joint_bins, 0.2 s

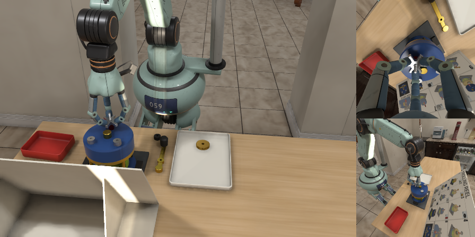R joints 0 21 79 0 69 -29, 531 3 162, 0 0 -100, 87 50 0, 22, tips 0 -19 146, 16 9 146, -17 9 146. Torso joints 158. Base. Camera 1197 334 661, -80 -18 -57, -22 98 0

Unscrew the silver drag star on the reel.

127 128 128 127 129 38 13 128 128 128 128 128 128 128 128 128 128 128 128 128
